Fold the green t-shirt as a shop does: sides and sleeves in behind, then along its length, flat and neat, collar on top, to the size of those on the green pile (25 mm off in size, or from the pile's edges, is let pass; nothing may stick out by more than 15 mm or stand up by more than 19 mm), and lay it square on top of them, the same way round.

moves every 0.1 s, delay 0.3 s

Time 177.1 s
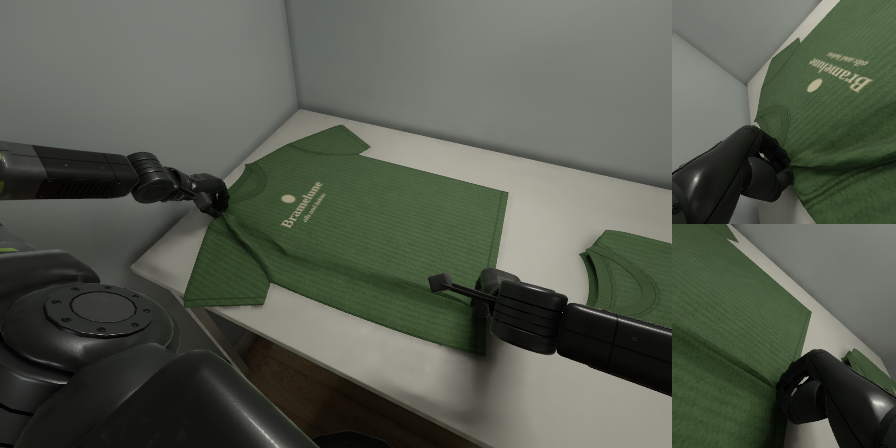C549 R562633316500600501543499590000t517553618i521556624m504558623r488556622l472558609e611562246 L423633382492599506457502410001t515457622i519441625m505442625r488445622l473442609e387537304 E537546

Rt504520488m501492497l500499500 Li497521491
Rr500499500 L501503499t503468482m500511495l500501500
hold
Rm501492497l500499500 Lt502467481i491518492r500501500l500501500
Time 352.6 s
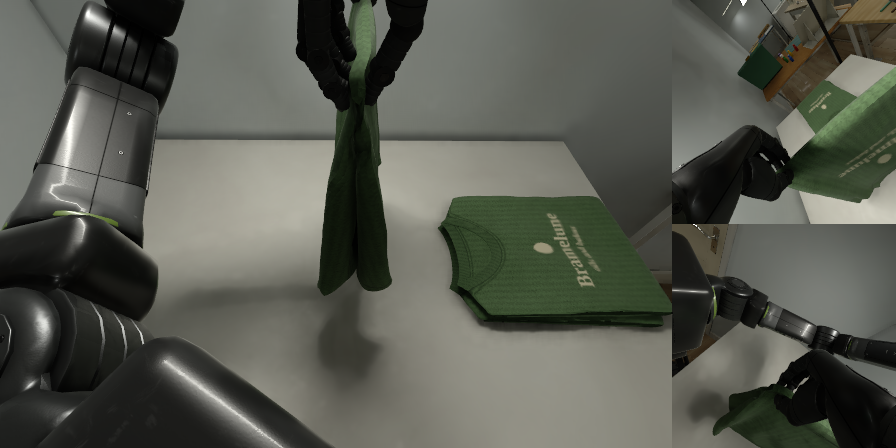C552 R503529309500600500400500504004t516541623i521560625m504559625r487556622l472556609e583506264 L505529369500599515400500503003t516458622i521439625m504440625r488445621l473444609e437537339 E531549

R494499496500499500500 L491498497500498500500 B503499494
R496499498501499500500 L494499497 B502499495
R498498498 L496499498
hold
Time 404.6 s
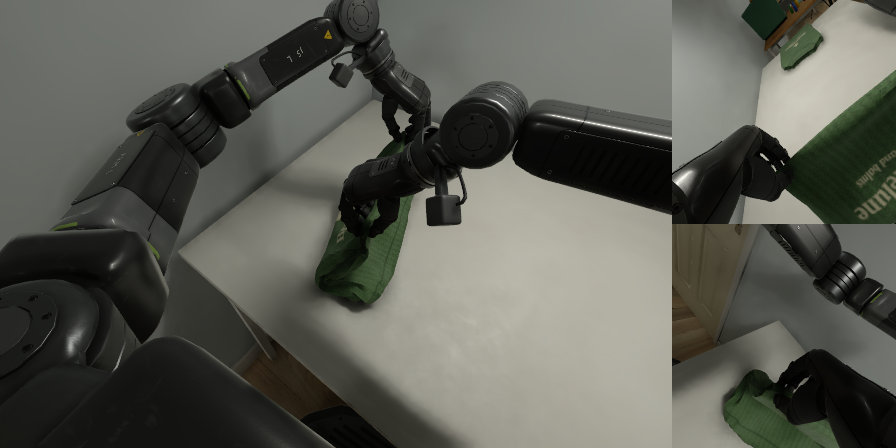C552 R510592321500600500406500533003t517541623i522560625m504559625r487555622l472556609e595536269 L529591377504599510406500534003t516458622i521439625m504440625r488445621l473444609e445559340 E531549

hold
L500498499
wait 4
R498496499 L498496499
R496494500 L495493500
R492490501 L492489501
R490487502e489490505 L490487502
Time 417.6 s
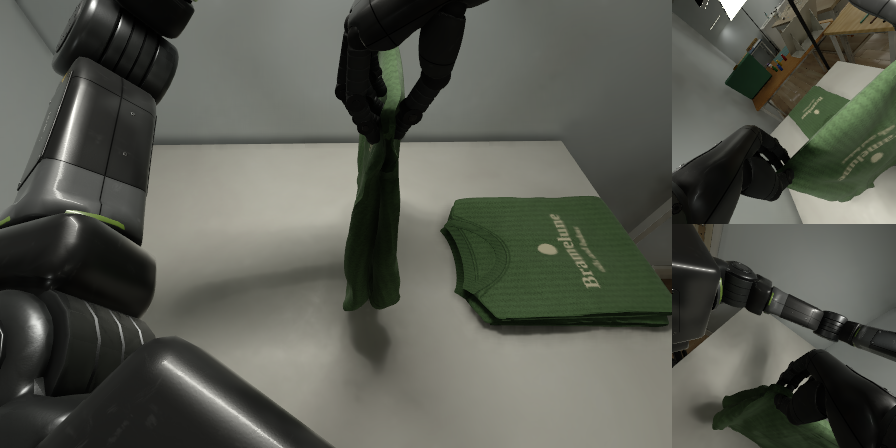C552 R512539309500600500400500506004t516541623i522560625m504559625r487555622l472556609e593511261 L516538367500599511401499512003t517458622i521439625m504441625r488445621l473444609e437535339 E531549

R510520498500499500500 L509519498
R513518498e510509497 L513519498
R516516498e512508494 L517516498
R520513498 L520513498
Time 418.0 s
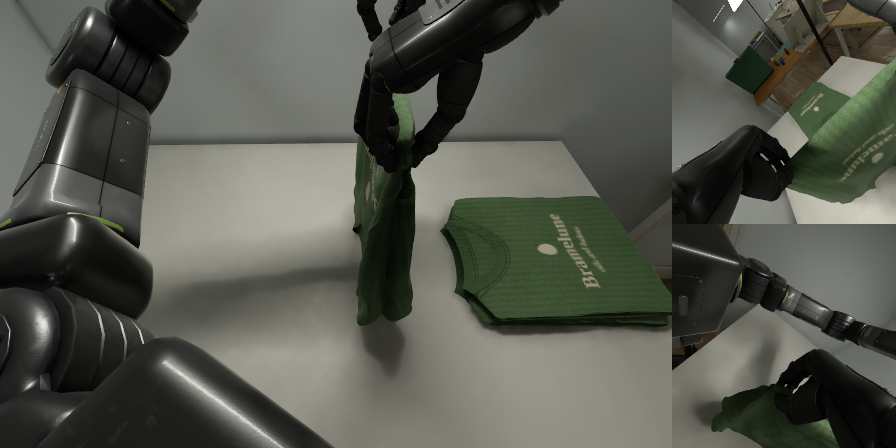C552 R516546307500600500400500502004t516541623i522560625m504559625r487555622l472556609e597517261 L517545366500599511400499509003t517458622i521439625m504441625r488445621l473444609e435538338 E531549

R523512498 L523511498
R524510498 L524510498
R524509498 L524509498
R523509498 L523509498
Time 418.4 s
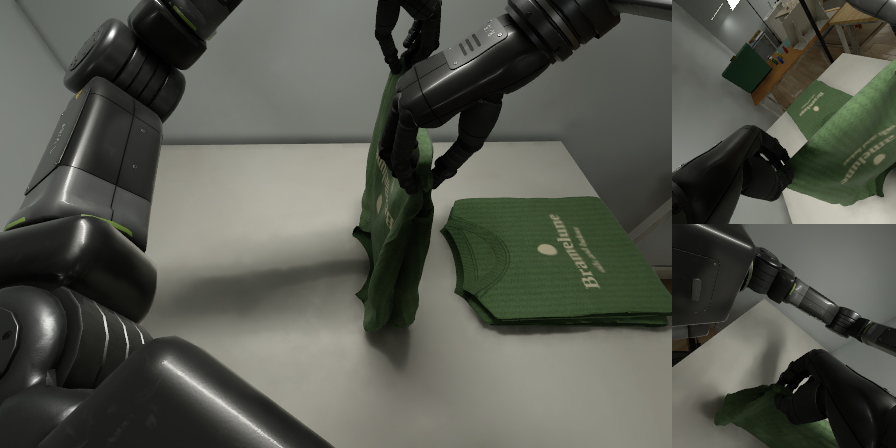C552 R523552307500600500400500502004t516541623i522560625m504559625r487555622l472556609e601520259 L523551366500599511400499509003t517458622i521439625m504441625r488445621l473444609e438540339 E531549

R523508498e512507490 L523508498
R523508498e512506489 L523508497
R523509498 L523508498
R523510497 L523509498
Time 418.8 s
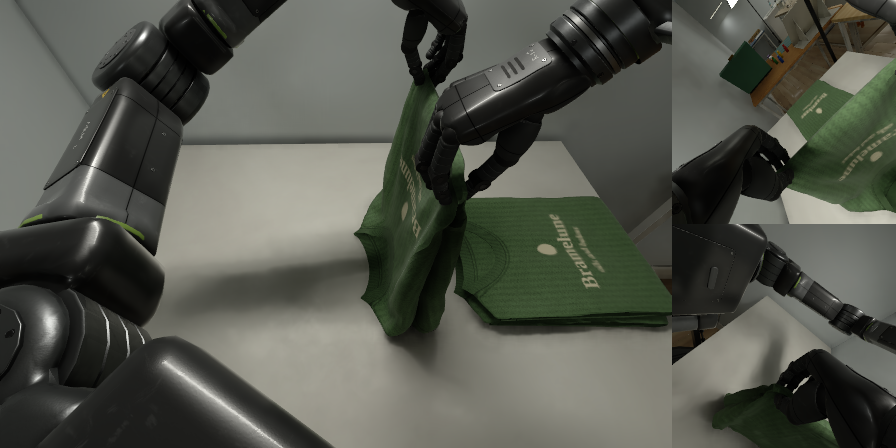C552 R533557307500600500400500502004t516541623i522560625m504559625r487555622l472556609e608525254 L534556366500599511400499509003t517458622i521439625m504441625r488445621l473444609e446542341 E531549

R523510497 L523510498
R523510498 L523510498
R522511498 L522510498
R521512498 L521511498
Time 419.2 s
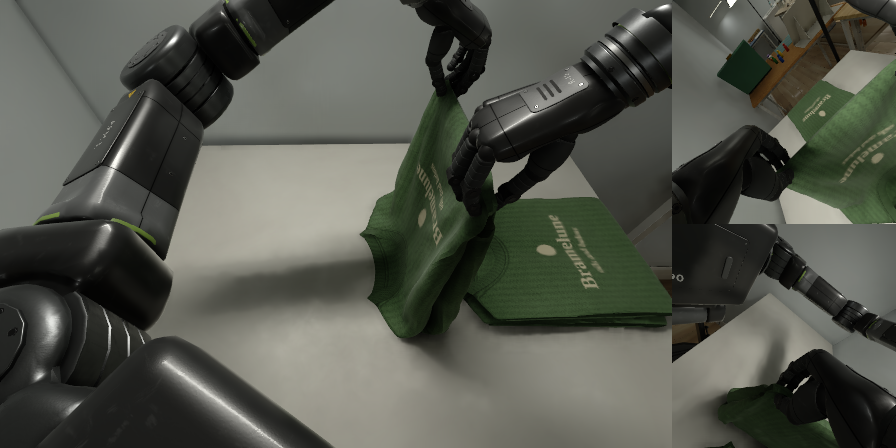C552 R542562307500600500400500502004t516541623i522560625m504559625r487555622l472556609e613529250 L543561366500599511400499509003t517458622i521439625m504441625r488445621l473444609e453543341 E531549

R520512498e508508491 L520512498
R520513499e508507490 L520513498
R520514499 L520514498
R519515499 L519514499
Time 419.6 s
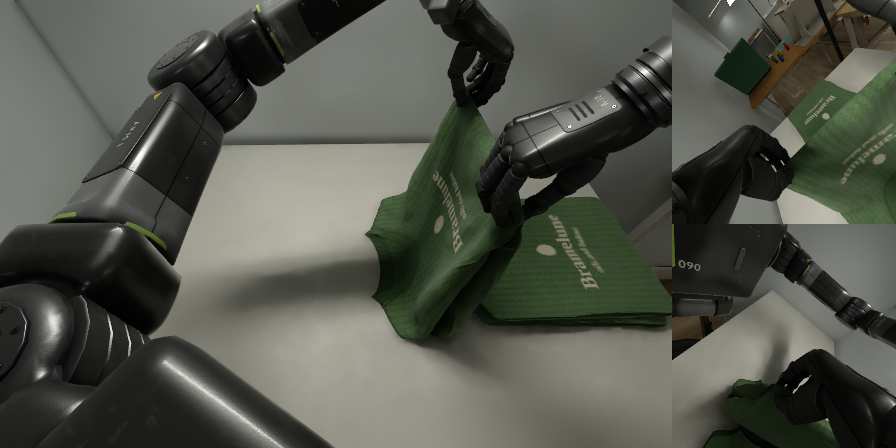C552 R551567307500600500400500502004t516541623i522560625m504559625r487555622l472556609e617533246 L552566366500599511400499509003t517458622i521439625m504441625r488445621l473444609e460545341 E531549

R518515498 L518515499501500499500
R517516498 L517516498
R517516498 L516517498
R517517499 L516517498501500500500
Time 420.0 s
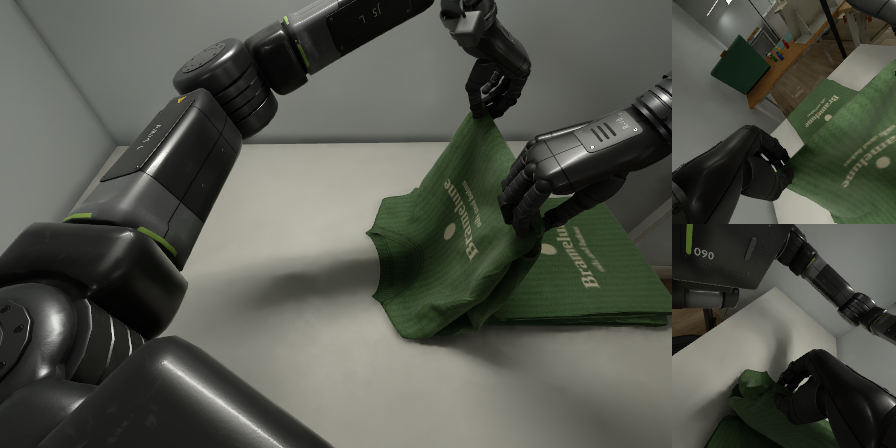C552 R559573306500600500400500501004t516541623i522560625m504559625r487555622l472556609e619536243 L560572365500599511400499509003t517458622i521439625m504441625r488445621l473444609e466547340 E531549

R516518499 L516517499
R516518499e504509494 L516517499502500500500
R515518499e503506495 L516518499
R515518499 L515518498
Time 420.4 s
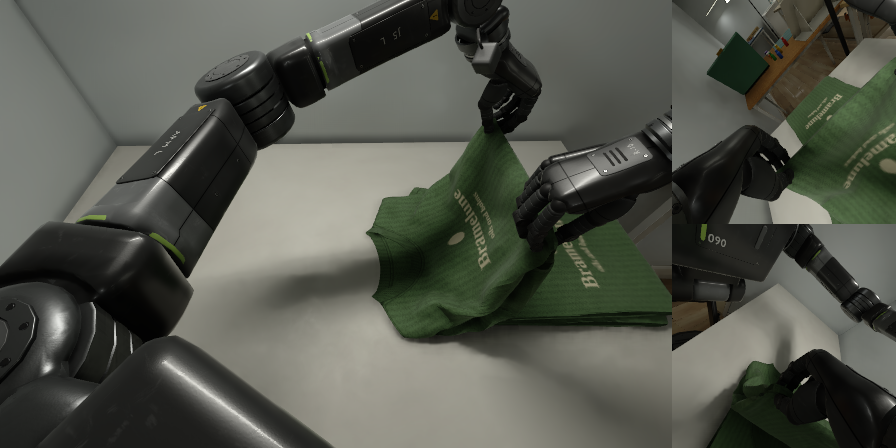C552 R566580306500600500400500502004t516541623i522560625m504559625r487555622l472556609e621541240 L567579365500599512400499509003t517458622i521439625m504441625r488445621l473444609e472550339 E531549

R515518498 L515518498
R515518499 L515518499501499500500
R515518499 L515518499
R515518499 L515518499501500499500
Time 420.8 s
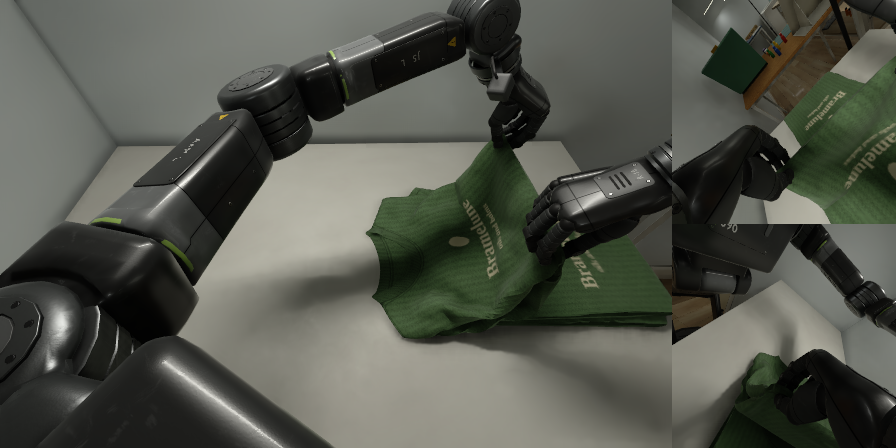C552 R572588306500600500400500502004t516541623i522560625m504559625r487555622l472556609e623544238 L573587365500599514400499509003t517458622i521439625m504441625r488445621l473444609e478553338 E531549

R515518499 L514518499
R514519499 L514519499501500500500
R513519499 L513519499502500500500
R513519499e501507497 L513519499
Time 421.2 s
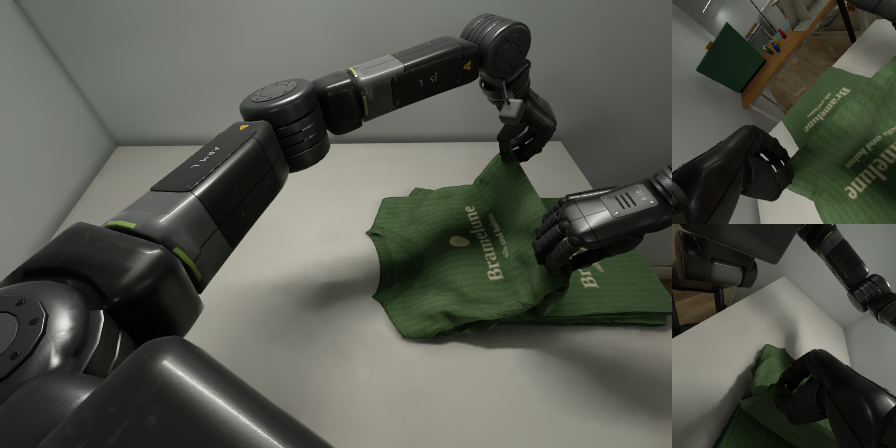C552 R579596306500600500400500502004t516541623i522560625m504559625r487555622l472556609e624549236 L580595365500599514400499509003t517458622i521439625m504441625r488445621l473444609e484556335 E531549

R512520499e500506499 L512519499
R512520499 L512519499
R511520499 L511519499
R511521499 L510521499501500500500
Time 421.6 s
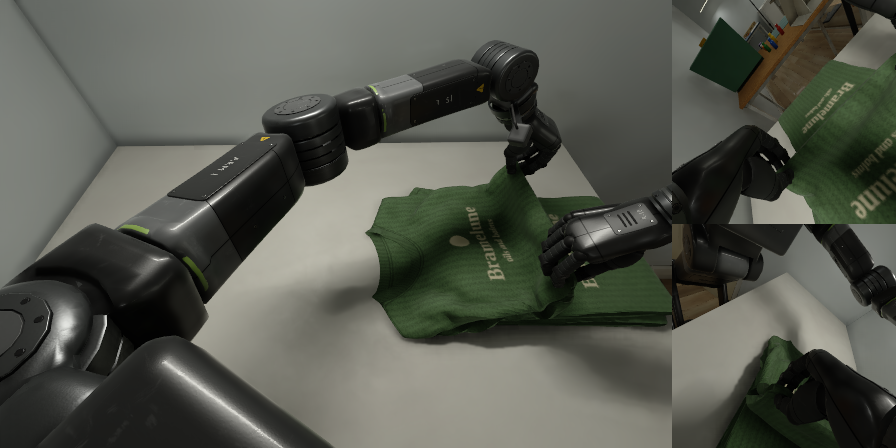C552 R585604306500600500400500502004t516541623i522560625m504559625r487555622l472556609e624552234 L586604365500599516400499509003t517458622i521439625m504441625r488445621l473444609e490559332 E531549

R509518499 L509519499
R507515499 L507515499
R504511500 L504511499
R502507500 L502507499
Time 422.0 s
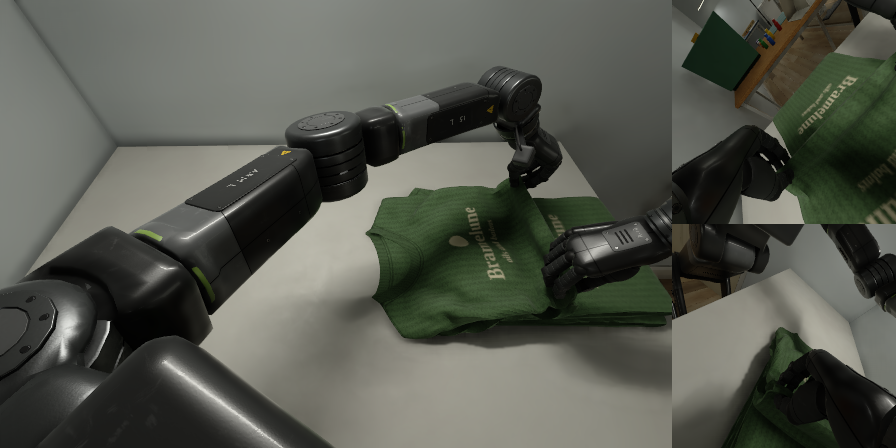C552 R589612306500600500400500502004t516541623i522560625m504559625r487555622l472556609e624555234 L590611365500599516400499509003t517458622i521439625m504441625r488445621l473444609e495562329 E531549

R501503500 L501503499
hold
L498499500
hold
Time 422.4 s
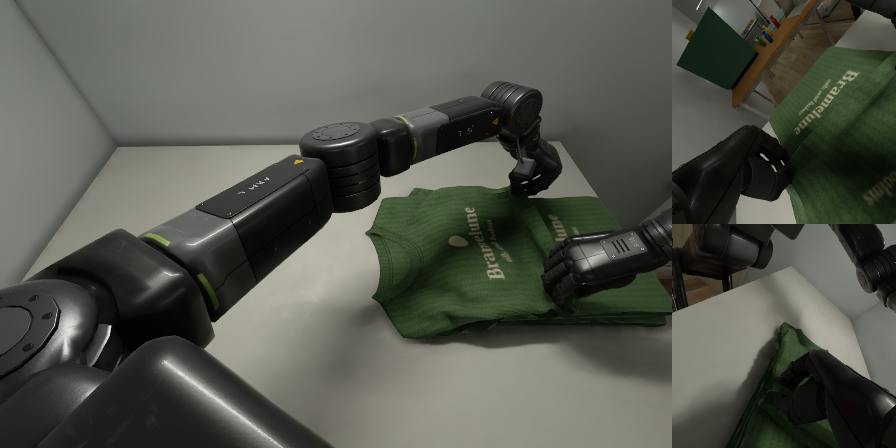C552 R591617306500600500400500502004t516541623i522560625m504559625r487555622l472556609e624558234 L592616365500599517400499509003t517458622i521439625m504441625r488445621l473444609e500563325 E531549

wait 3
R497499500 L497499500
hold
hold
R498499500
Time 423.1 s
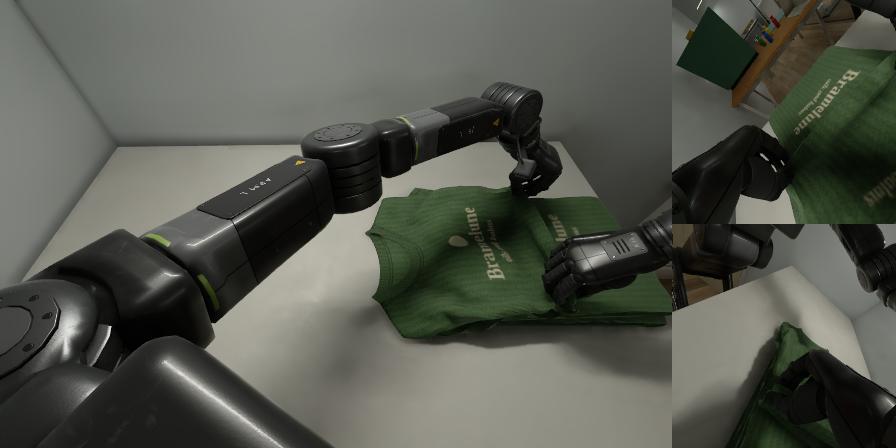C552 R591617306500600500400500502004t516541623i522560625m504559625r487555622l472556609e623558234 L592616365500599517400499509003t517458622i521439625m504441625r488445621l473444609e500563325 E531549

hold
hold
R499499500 L498499500
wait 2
Rt502519492i499487496r501500500 Lt501483493m501506498l500499500
Rt501508496i499495498m500499498r500505500l500506500 Lt500494497i500506498m501500499r499495501l499494501
Rt500491501i499505500m500507500r501508499l499511500 Lt499510501i500496500m500493500r499488501l500491500
Rt499483501i499510500m500511500r500513499l500511500 Lt498518502i500491500m500490500r500489500l500488500
Rt499482501i500510500m500510500r500512500l500509500 Lt498519502i500490500m500490501r500491500
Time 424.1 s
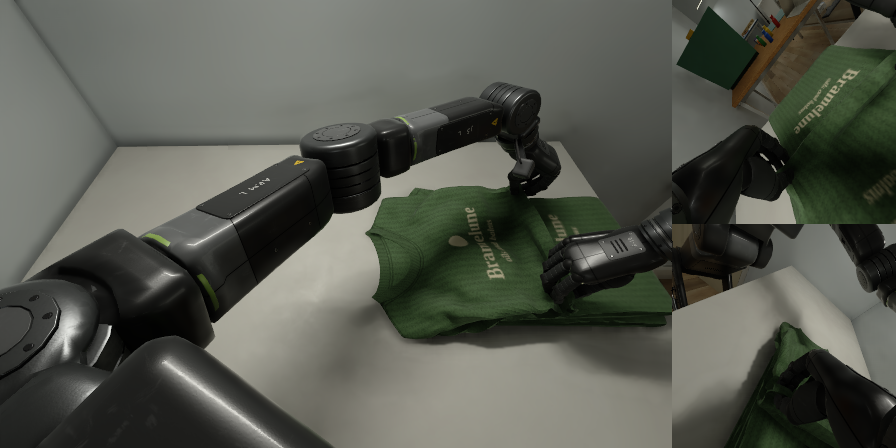C552 R591617306500600500400500502004t516541623i522560625m504559625r487555622l472556609e623558235 L592616365500599517400499509003t517458623i521439625m504440625r488445621l473443609e500564326 E531549

Rt499487501m500506500r500508500l501507500 Lm500495500r500494500l500492500
Rt500496500i500502500m500502500 Lt500505500i500498500l500496500
Lt501500500
Lt500499500
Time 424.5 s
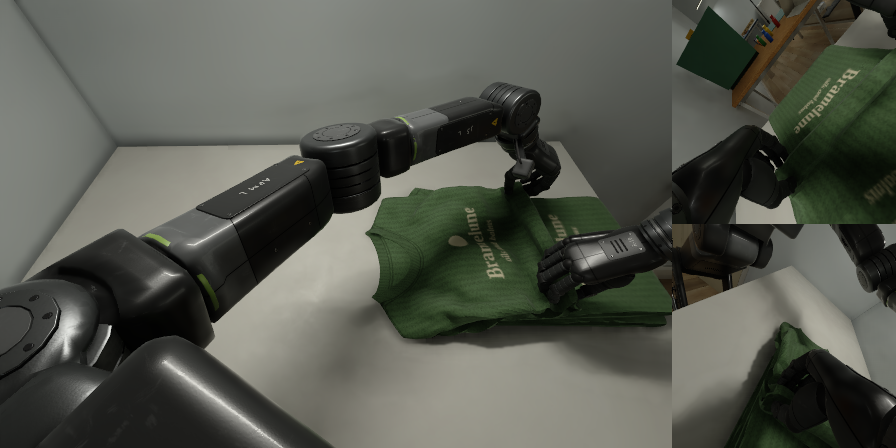C552 R591617306500600500400500502029t515525624i521569625m504570625r487569622l472569609e623558234 L592616365500599517400499509029t515475624i521431625m504430625r487433622l473431609e500564325 E531549

Lt500499500
R499497500 L498497499
R499494499t500504500i500498500m500499500r500495500l500495500 L498494499
R499489499t501509498i500496499m500498499 L499489499
R498484499t501512498i500494499m500497500 L499484499
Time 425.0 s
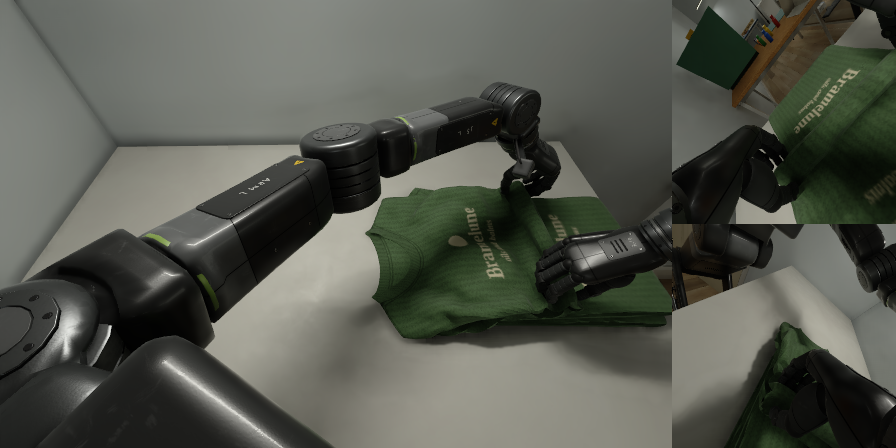C552 R591617306500600500400500502032t515523624i521570625m504570625r488570621l473572609e623558234 L592616365500599517400499509031t515476624i521430625m504430625r487430622l472428609e500564326 E531549

R498482500t501507499r500497500l500498500e501490501 L498482498
R496484500t499493502i500504501m500501501r500505500l500505500 L495484498
R494485501t499490502r500505500 L493486498
R491484501i500505501 L490485498
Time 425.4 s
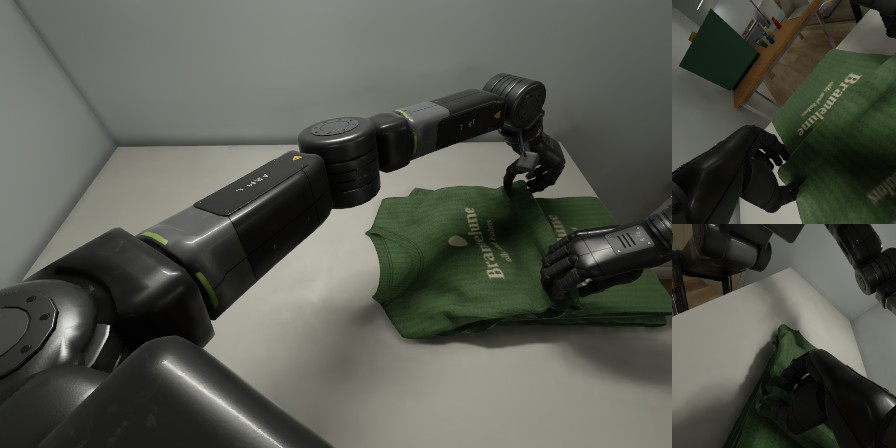C552 R591612306500600500400500501018t516534622i521565624m504568625r488565621l473567609e624555234 L592611365500599517400499509031t515476624i521430625m504430625r487430622l472428609e499561327 E531549

R487482502t500494500i500504500m500503500r500504500l500504500 L487483497499500500500t500504500i500496500m500496500r500495500l500496500
R482482502t500495500i500504500m500505500r500505500l500504500 L481483497
R478485502m500504500r500503500 L477486496498499499500t500504500i500496500m500496500l500495500
R474491502t500493500i500506500m500507500r500506500l500506500 L473493495t500506500i500495500m500495500r500495500l500494500
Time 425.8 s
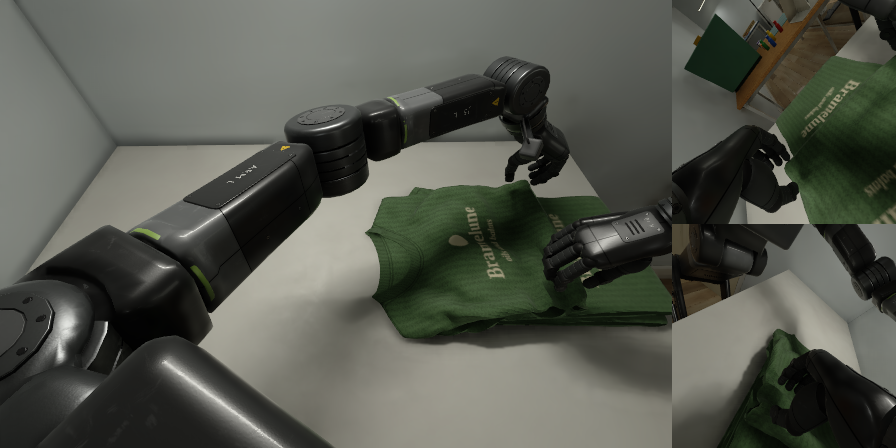C552 R588605307500600500400500502032t515524624i521570625m504570625r488571621l473573610e624552235 L589605364500599517400499509033t515477624i521429625m504429625r487429622l472427609e493559330 E531549

R470498503i500505500r500505500e496497508 L470498495498499500500
R467501503 L467501495498498500500
R464502503 L463502494498498500500
R461502502500500501500 L460503494498498500500i500499500
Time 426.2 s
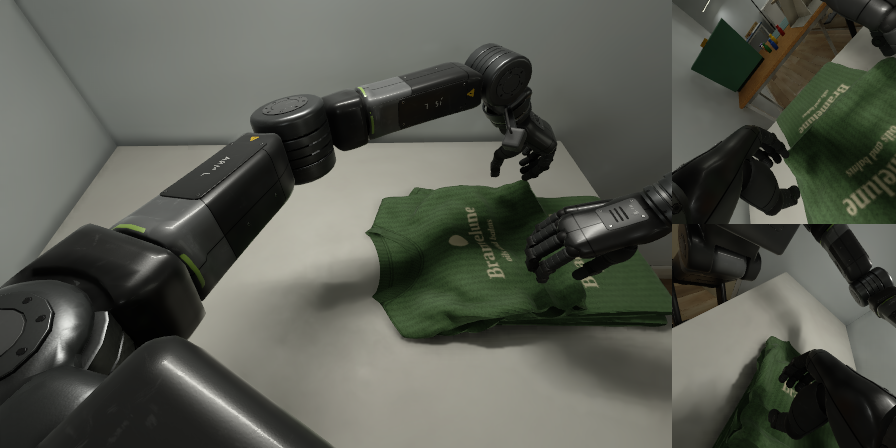C552 R578602308500600500400500502045t515517624i521577625m504577625r488577621l473579610e623551237 L579602362501599515400500507045t515483624i521423625m504423625r487423622l472420609e481560336 E531549

R460503502 L460502494
R459503502e490501517 L460503494498498500500
R460504503e489500518 L461504494498498500500
R463504503e489501517 L463504495498498500500
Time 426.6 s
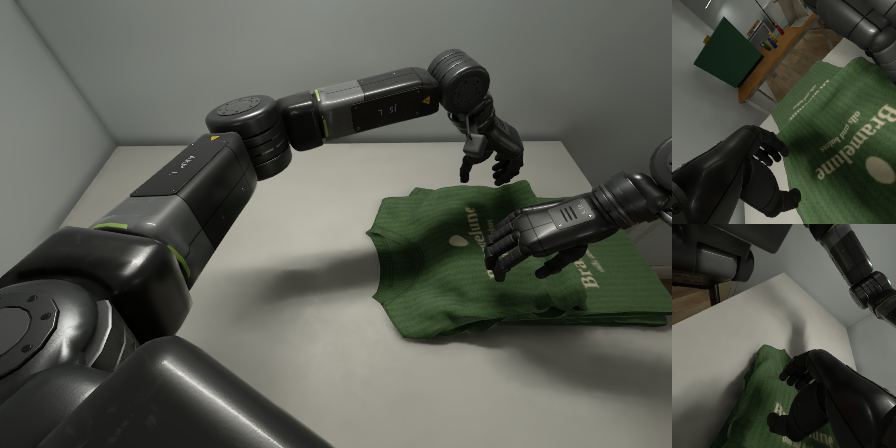C552 R563603309499600500400499502048t515515624i521578625m504579625r488579621l473580610e620552243 L564603360501599513400500505048t515485624i521422625m504422625r487422622l472419609e465562339 E531549

R466505502501500501500e489503516 L465505494
R469506502e489503515 L468506494499499500500
R471508501501500501500e489504514 L470508494
R472511501 L471511495499500499500
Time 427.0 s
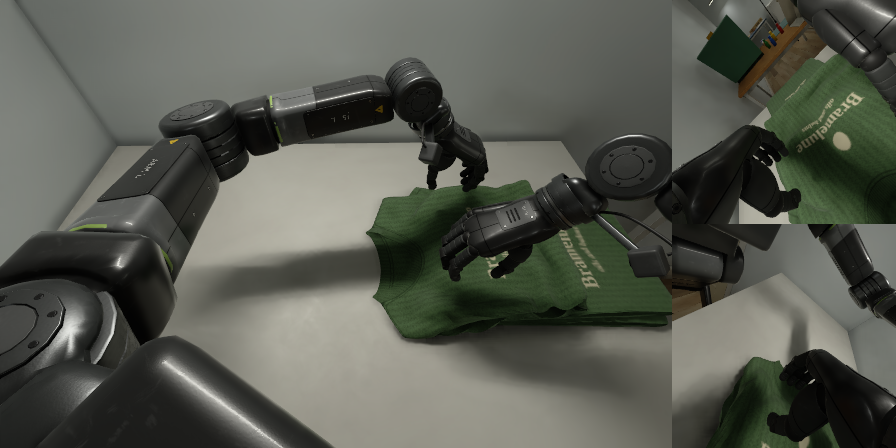C552 R548605310499600500400499502048t515515624i521578625m504579625r488579621l473580610e616552249 L549605358501599511400501502048t515485624i521422625m504422625r487422622l472419609e449564340 E531549

R474513502 L472513495499500499500
R475516502501500501500 L472516495
R476518502 L474517495499500499500
R477520501502500501500 L475520495
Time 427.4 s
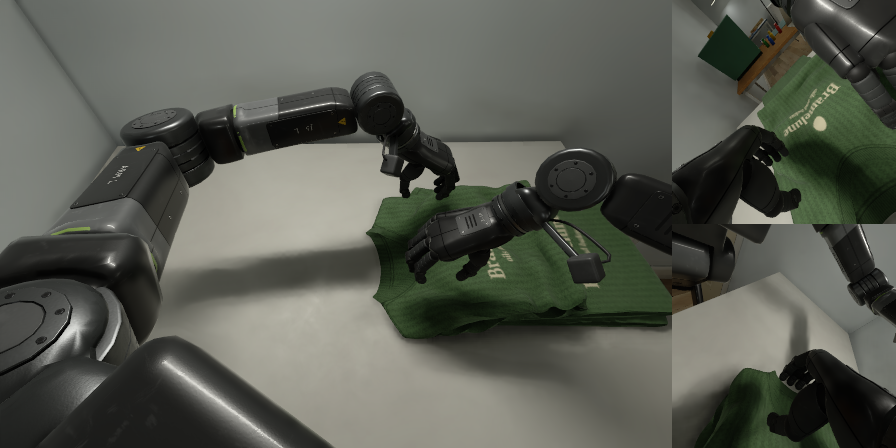C552 R537610311498600501400498502048t515515624i521578625m504579625r488579621l473580610e611554255 L537610356502600510400502502048t515485624i521422625m504422625r487422622l472419609e436566337 E531549

R479520501 L477520494
R482519501e489508509 L480518495
R486515501501500500500 L485515496
R490511500 L489512497499500499500
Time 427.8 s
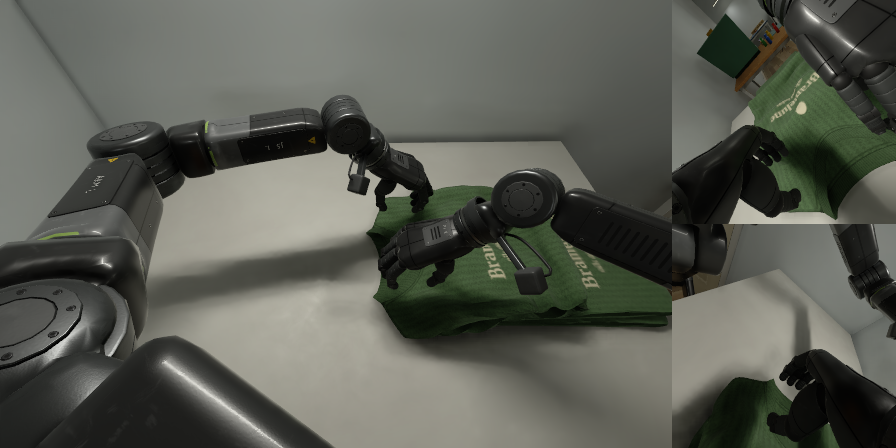C552 R527618313497600502400497502048t515515624i521578625m504579625r488579621l473580610e606559260 L527618354503600509400503502048t515485624i521422625m504422625r487422622l472419609e426568334 E531549

R494508499 L493508497
L497503498500500500500
hold
hold
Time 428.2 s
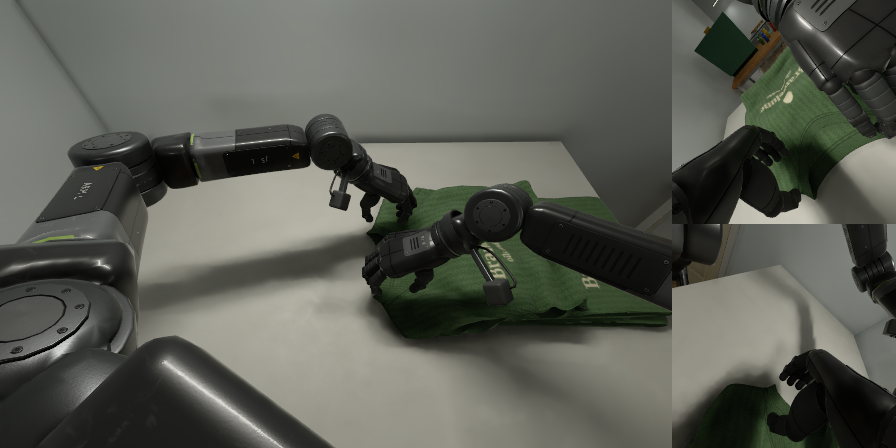C552 R523623313497600503400497501048t515515624i521578625m504579625r488579621l473580610e603561262 L522623354504600508400504502048t515485624i521422625m504422625r487422622l472419609e422570331 E531549

L500498499
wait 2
L501499499
R502499498 L502499499
hold
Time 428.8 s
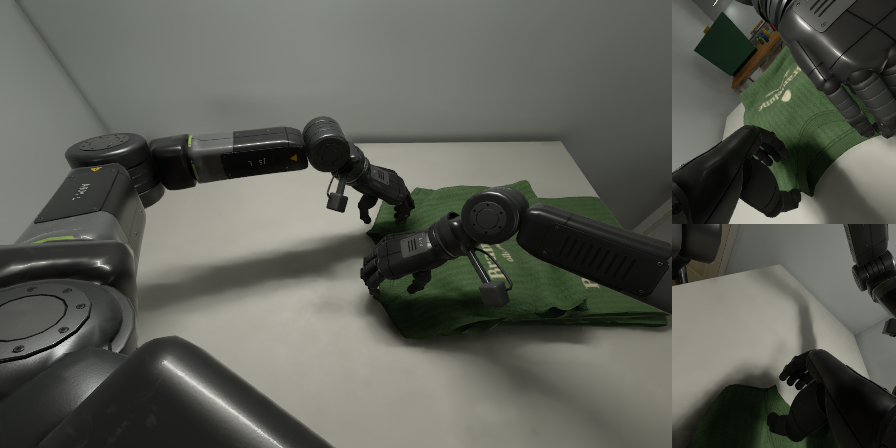C552 R523624313497600503400497502048t515515624i521578625m504579625r488579621l473580610e603561262 L521624353503600508400503502048t515485624i521422625m504422625r487422622l472419609e422570331 E531549

L501498498
hold
hold
R501502499t500502500i500498500m500498500r500498500 L502502499t500498500i500502500m500501500r500502500l500501500
R503505499t500505500m500499500l500498500 L503506498t500496500l500502500
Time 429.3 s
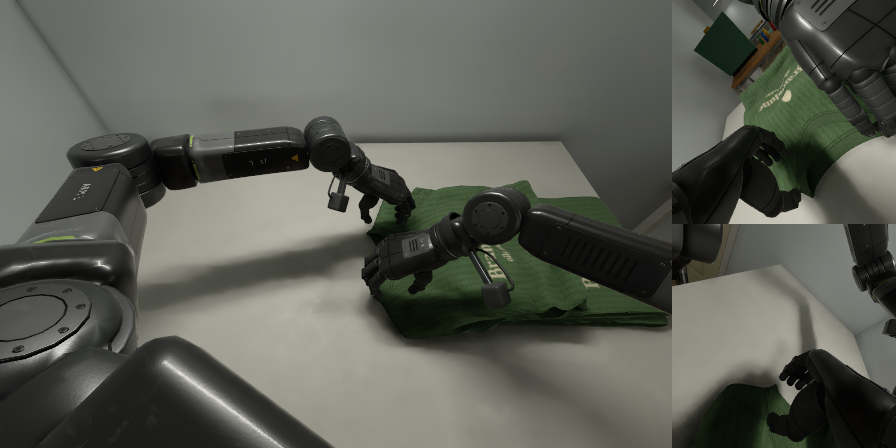C552 R523624313497600503400497502048t515515624i521578625m504579625r488579621l473580610e604561262 L522624353503600508400503502048t515485624i521422625m504422625r487422622l472419609e422570331 E531549

R505510499t501510499i500495499m500497499 L505510498t501488499i500506500m500502500e505502502
R505512499t500501500i500499500m500499500 L506512498t500497500i500502500m500500501
R504512499t500498500 L505510498t500502500i500499500m500501500
R504508499 L503508498i500498500
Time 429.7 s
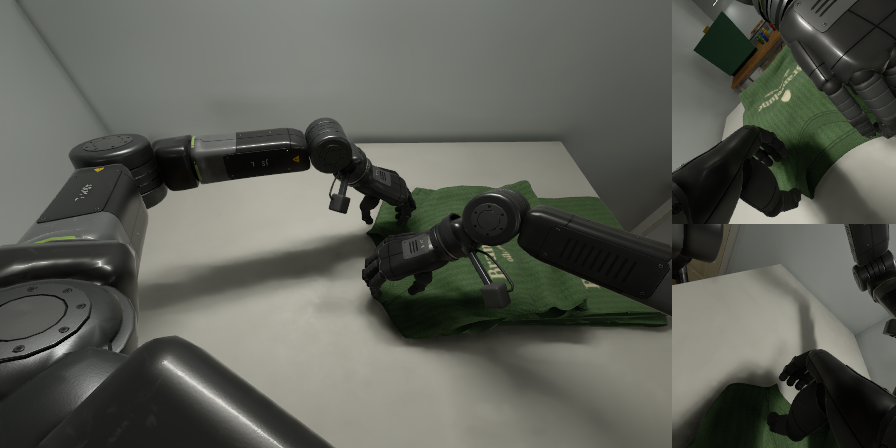C552 R524625313497600503400497502044t515518624i521576625m504577625r488577621l473579610e604563262 L523625353503600508400503502044t515483624i521423625m504423625r487423622l472420609e423571332 E531549

R502504499i500501500 L502504498
hold
R500499499
hold
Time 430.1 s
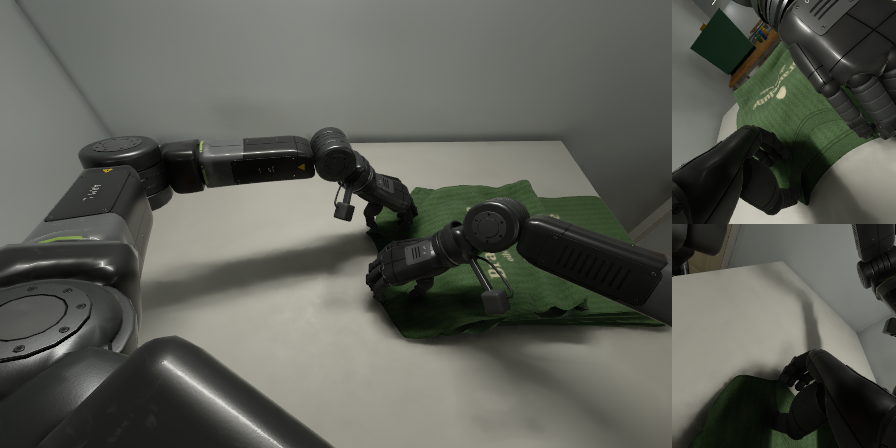C552 R525629313497600503400497502043t515518624i521576625m504576625r488577621l473578610e604565261 L524629353503600508400503502043t515482624i521424625m504424625r487423622l472421609e424572332 E531549

hold
R500500499 L500499499
R500501499 L500501499
R500502499 L500502500
R500503499 L501503499
R500503499 L501503499
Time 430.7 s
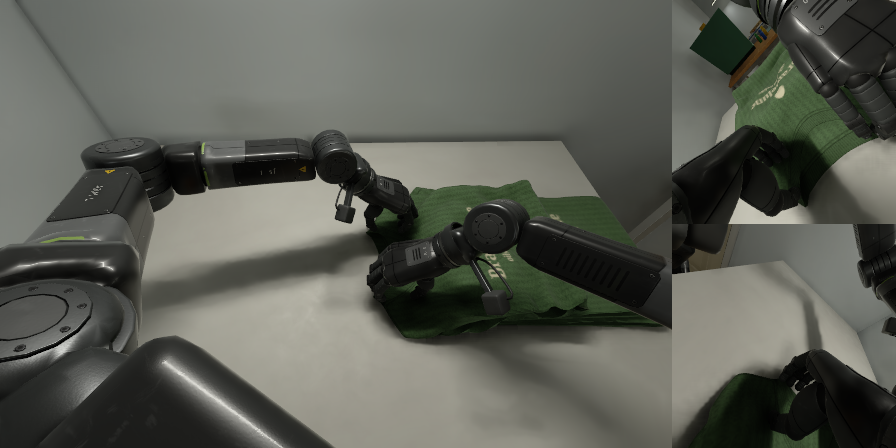C552 R525630313497600503400497502043t515518624i521576625m504576625r488577621l473578610e604566261 L524630353503600508400503502043t515483624i521424625m504424625r487423622l472421609e424572332 E531549

R500503499 L500503499
R500502499 L500503500
R500503498 L500504499
R501503499 L500504499
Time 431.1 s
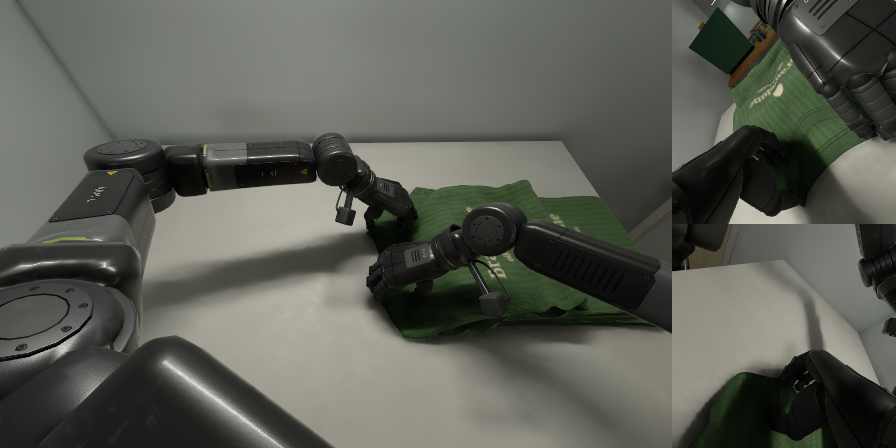C552 R525632313497600503400497502044t515518624i521576625m504576625r488577621l473578610e603567261 L525632353503600508400503502044t515483624i521424625m504424625r487423622l472421609e425573332 E531549

R501503499
hold
hold
Rt501500501
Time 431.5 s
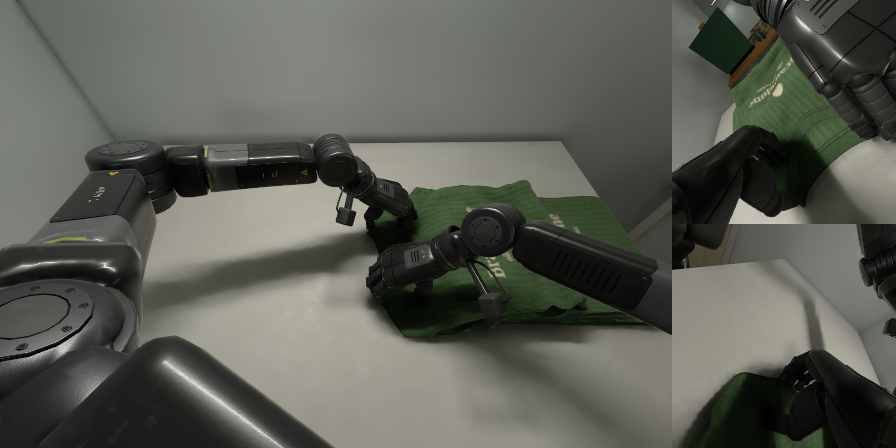C552 R525632314498600503400498502044t515517624i521576625m504576625r488577621l473578610e603567261 L525632353503600509400503502044t515483624i521424625m504424625r487423622l472421609e425573332 E531549

L500503499i500499500
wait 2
Rt500503500i500498500m500497500r500497500l500499500 Lt500497500i500502500m500502500r500503500l500502500
Rt500506499m500498500r500494500l500494500 Lt501495500m500501500r500506500l500506500
R501502499t501516497i500492499m500496499 Lt501485498i500507499m500503500
Rt502526494i500488498m500494498r500496500 Lt502476495i500512498m500505499
Rt502524493i500487497m500493498r500497500l500497500 Lt503475494i500513498m500507499r500502500l500503500
R501502499t502517495i500490498m500493499r500496500l500496500 Lt502482495i500512498m500507499r500504500l500504500
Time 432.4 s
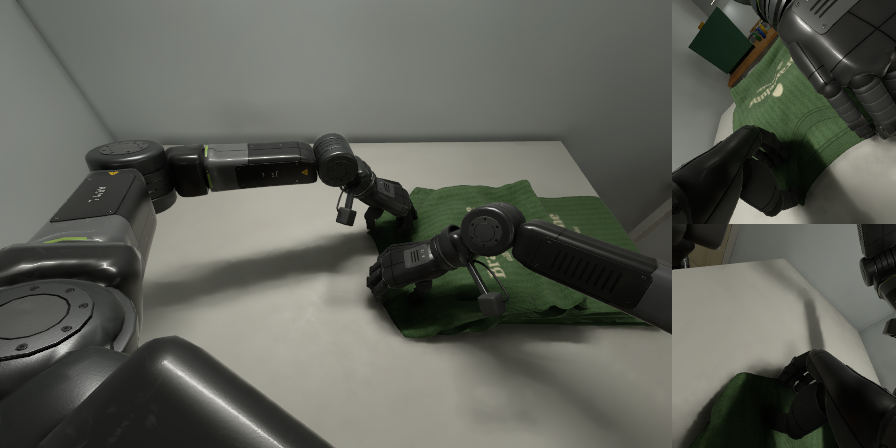C552 R525632314498600503400498501037t515522624i521573625m504574625r488572621l472574610e603567261 L525632353503600509400503502038t515479624i521426625m504426625r487428622l472426609e425573332 E531549

Rt501506499m500494500r500494500l500494500 L499502499i500510498m500507499r500506500l500506500
R500501498t500496503i500500501m500497501r500495500 L499503499t499500501i500505500m500504500r500506500l500506500
Rt499493503r500495500l500495500 Lt499505503i500502501r500505500l500506500
R501502498t499492503i500502501m500499501r500496500l500496500 L499503499t499507503i500500501m500500501r500504500
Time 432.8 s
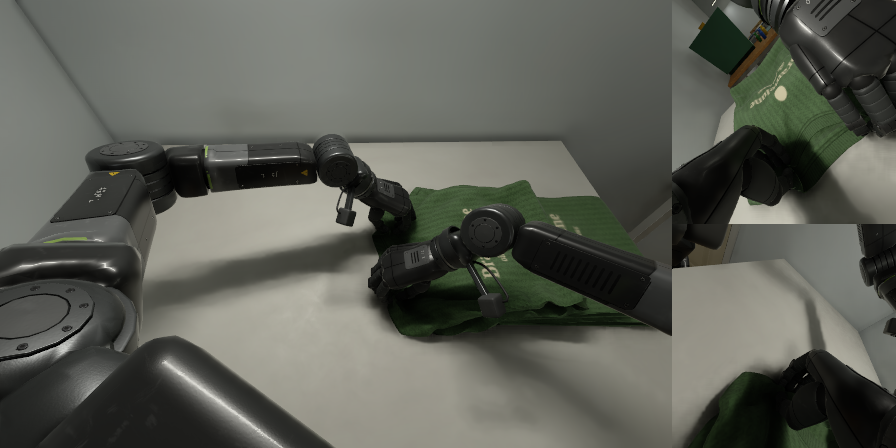C552 R525632314497600503400497501004t517544618i521561623m504566623r488567621l472569610e603567261 L525632353504600508400504502006t517456619i521438623m504434624r487432622l472430609e425573332 E531549

R501503499t499493502i500502501m500500501 Lt499507503m500501501r500504500l500504500
Rt500494502i500503501r500498500 Lt500506502
Rt500494502l500499500 L499504499i500499501m500500501
Rt500494502i500503501m500501501r500501500l500501500 Lt500505502i500498501r500499500l500499500
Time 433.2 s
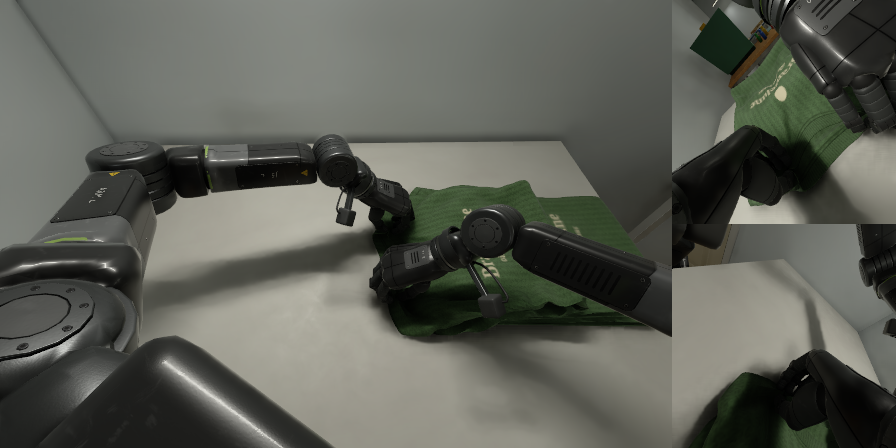C552 R525632314497600503400497502010t516538621i521561624m504564624r488562621l472564610e603567261 L525632354504600508400504502010t516462622i521439624m504436624r487438622l472436609e425573332 E531549

Rt500492502i500504501m500502501r500504500l500504500 Lt500508502i500496501m500498501r500495500l500495500
R501503499t500490502i500504501m500503501r500506500l500506500 Lt500509502i500495501m500497500r500493500l500493500
Rt500490502 Lt500510502i500494501m500497500
Rt500490502i500503501m500503501 Lt500510502m500497500
R502503498t500495502i500500501m500499501r500498500l500498500 Lt500505502i500499501m500502501r500502500l501502500
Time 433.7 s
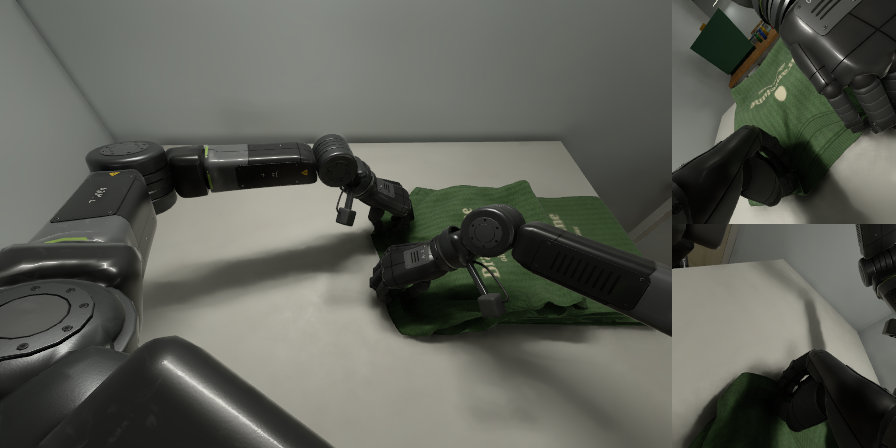C552 R525632314497600503400497502015t515534622i521564624m504565624r488565621l472567610e603567261 L525632354504600508400504502014t515465623i521437625m504435625r487436622l472434609e425573332 E531549

Rt500500501m500500501r500495500l500495500 Lt501498500i500501500m500502500r500506500l501506500
R502503499t501511498i500494498m500497499 L498504499t501490497i500505499m500504499
Rt502520493i500489496m500494498r500496500l500496500 Lt502484495i500509498m500505498r500505500l500505500
R501503499t503521493i500489496m500494498 Lt501489497i500506499m500503499
Rt502513495i500493498r500498500 Lt501496499
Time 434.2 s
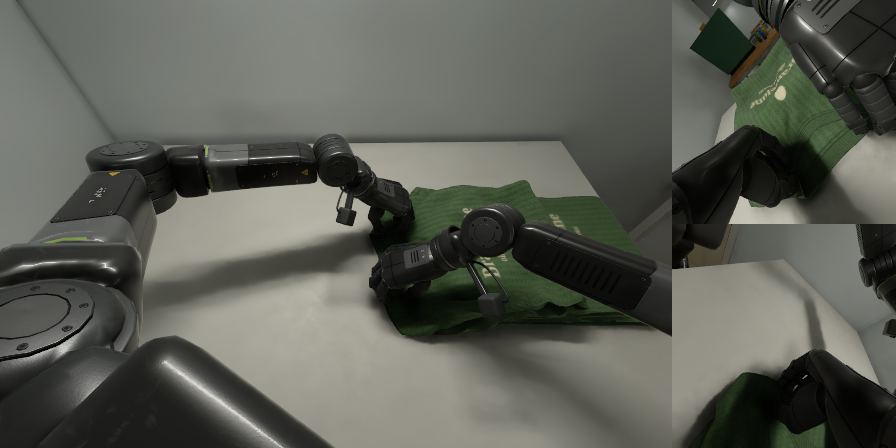C552 R525632314497600503400497502019t515531623i521566625m504566625r488565622l472567610e603567261 L525632354504600509400504502016t515467624i521436625m504435626r487435622l473434609e425573332 E531549

Rt501506498i500495499r500498500l500498500 Lt500502501i500501500r500502500l500502500
Rt501502500i500497500m500499501r500498500 Lt500504502
Rt500498501i500498500m500500501r500498500l500498500 Lt500504502i500500501m500499501
Rt500496502i500499501r500498500l500498500 Lt500504502r500501500l500501500
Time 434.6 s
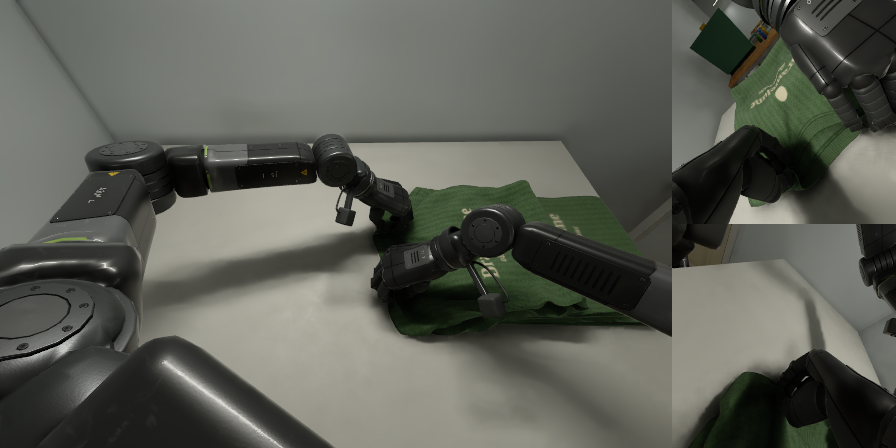C552 R525632314497600503400497502000t516544620i521559624m504560623r488560622l472562610e603567261 L525632354504600508400504502005t516459622i521440624m504439624r487441622l473440609e425573332 E531549

Rt500495502i500500501m500500501r500498500l500498500 Lt500504501r500501500
Rt500495502i500501501m500501501 Lm500501500r500502500l500502500
Rt500495502l500498500
Ri500502501m500501501r500499500 Lt500502501
Rt500495502 Lt500502501i500499500
Rr500499500
Rr500499500
hold
Rt500501500i500499500m500499500r500499500 Lt501498500i500502500m500501500
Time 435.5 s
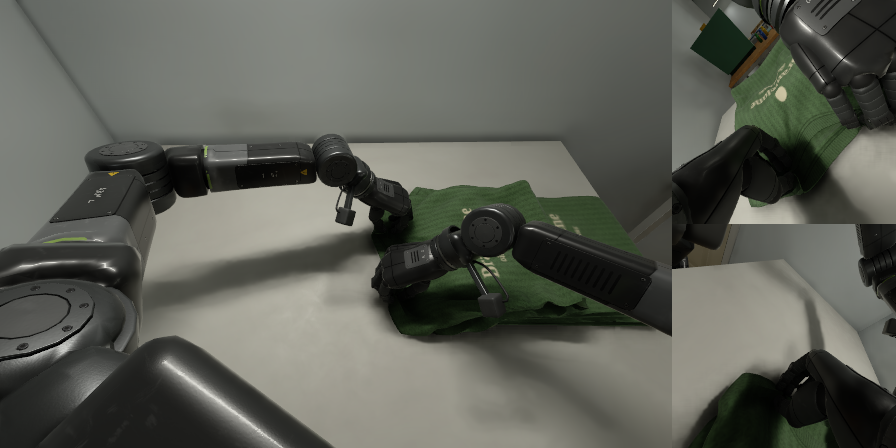C552 R525632314497600503400497502006t515539623i521559625m504560625r488556622l472558610e603567261 L525632354504600508400504502008t515462623i521440625m504439625r487444622l472442609e425573332 E531549

Rt501508497i500496498m500497499 Lt501490497i500506498m500503499
Rt502515494i500492497m500495498l500499500 Lt502482493i500510497m500505498
R501502499t502515494i500492497 Lt502481492i500511496m500506498r500501500
Rt502516494i499491497m500496499 L499503498t502484493i499511496l500501500
Rt502516493 L499503498
R501502498i499489496m501496499r500499500 Li499512496m500502500r500501500
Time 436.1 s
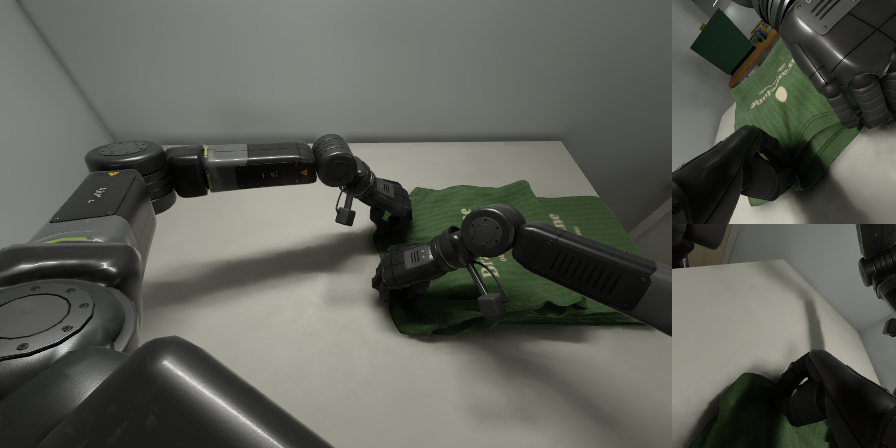C552 R525632314497600503400497502000t515543621i521557624m504557624r488556622l472557610e603567261 L525632354504600508400504502000t515455621i521442625m504443623r487444622l472442609e425573332 E531549

Rt503516493m501495499l500499500 Lt503486494r500501500l500501500
Lt503485493i500513495r500502500l500501500
Ri500488496r500499500 Lm500502499l500502500
Rt503517492r500499500l500499500 Li499514495
Rm500495498
Rr500499500
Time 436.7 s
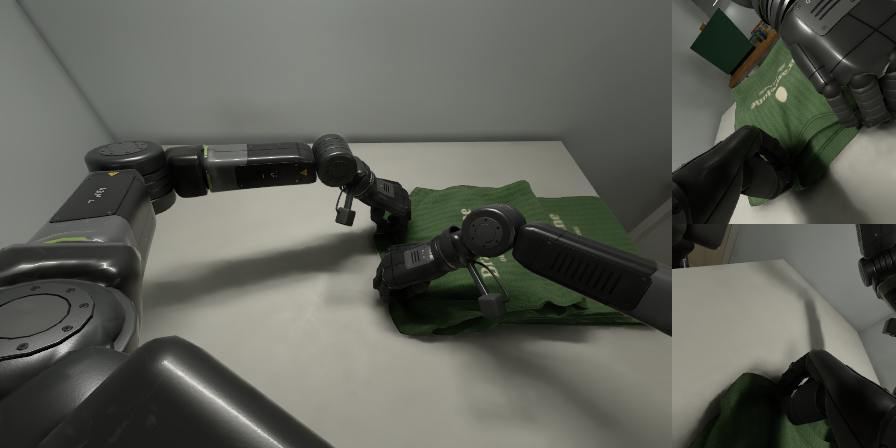C552 R525632314497600503400497502000t515544622i521558625m504556624r488554622l472556610e603567261 L525632354504600508400504502000t515453621i522442625m504446623r487446622l472444609e425573332 E531549

Lt503485493
L499504499
Rl501499500 Lm500502499
hold
R501501498 L499502499
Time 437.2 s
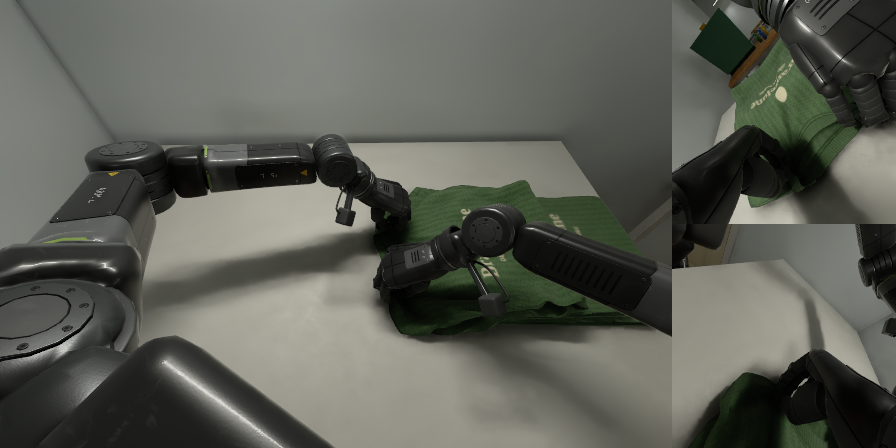C552 R525632314497600503400497502000t515544622i521557625m504556624r488553622l473555610e603567261 L525632353504600508400504502000t514450620i521445624m504446623r487447622l472445609e425573332 E531549

R501500498 L499500499r500501500
R500497499 L499497499500500502500
R499493499i499488495 L499494499
R498489498500500499500 L499489499500500502500
R497486498 L498486499m501503499
R495484498500500499500 L496484499500500501500
